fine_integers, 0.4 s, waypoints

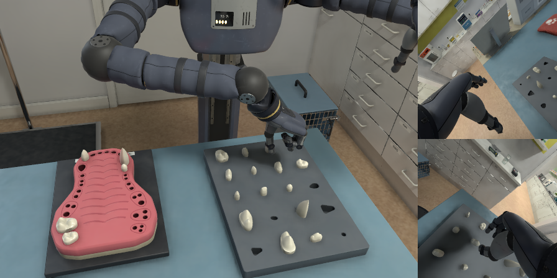R 453 84 96, -1 0 -100, -17 99 0, 19, tips 15 24 125, 15 70 126, 6 44 74, -10 40 66, -22 39 59. L 546 275 324, 0 0 -100, -100 0 0, 96, tips 15 12 123, 21 -106 124, 4 -106 125, -13 -107 122, -28 -104 102. Base. Camera 1133 -159 682, -77 8 -63, 8 100 2
45344,8417,9634,2688,-31224,31,1852,1488,2350,12458,1490,7041,12584,638,4363,7379,-1006,4019,6580,-2168,3863,5929,54579,27456,32416,22211,-22205,7,9600,1508,1201,12308,2108,-10564,12424,400,-10618,12530,-1252,-10691,12154,-2812,-10438,10221,0,0,0

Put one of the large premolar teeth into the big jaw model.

45328,8435,7707,2581,-31320,-15,1819,1475,2352,12458,1520,7075,12591,640,4351,7383,-1009,4014,6545,-2135,3931,5897,54586,27372,32438,22213,-22209,6,9600,1508,1201,12308,2108,-10565,12424,400,-10618,12530,-1252,-10691,12154,-2812,-10438,10221,11,0,-3
